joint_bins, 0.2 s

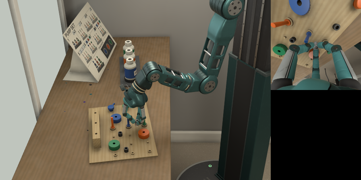R joints 9 7 115 -10 -84 -167, 459 -76 55, 0 0 -100, -92 40 0, 11, tips 0 -14 152, 12 7 152, -11 6 152. Torso joints 733. Base. Camera 1084 1072 1094, -40 -73 -56, -86 51 -5

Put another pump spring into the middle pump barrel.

131 138 148 121 98 131 0 128 128 128 128 128 128 128 128 128 128 128 128 128
